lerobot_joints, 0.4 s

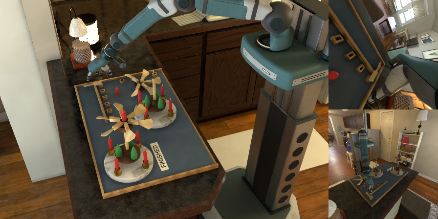R joints 37 76 57 8 -38, 646 -455 991, -12 -38 -92, 99 -13 -7, 62, tips 15 -5 125, 15 99 125, 6 44 74. Torso joints 882. Base. Camera 955 994 2008, -31 -70 -65, -91 41 -1
{"j1.pos": 37.1, "j2.pos": 75.9, "j3.pos": 57.4, "j4.pos": 7.5, "j5.pos": -38.3, "grip.pos": 65, "thumb_x.pos": 14.6, "thumb_y.pos": -5.4, "thumb_z.pos": 124.5, "index_x.pos": 14.7, "index_y.pos": 99.1, "index_z.pos": 125.5, "middle_x.pos": 6.0, "middle_y.pos": 43.9, "middle_z.pos": 74.2, "t1.pos": 881.6, "forward.pos": 0.0, "left.pos": 0.0, "turn_left.pos": 0.0}

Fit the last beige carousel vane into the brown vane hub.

{"j1.pos": 35.9, "j2.pos": 83.1, "j3.pos": 44.2, "j4.pos": 11.8, "j5.pos": -39.0, "grip.pos": 65, "thumb_x.pos": 14.5, "thumb_y.pos": -4.7, "thumb_z.pos": 124.6, "index_x.pos": 14.8, "index_y.pos": 98.6, "index_z.pos": 125.5, "middle_x.pos": 6.1, "middle_y.pos": 43.9, "middle_z.pos": 74.3, "t1.pos": 881.7, "forward.pos": 0.0, "left.pos": 0.0, "turn_left.pos": 0.0}
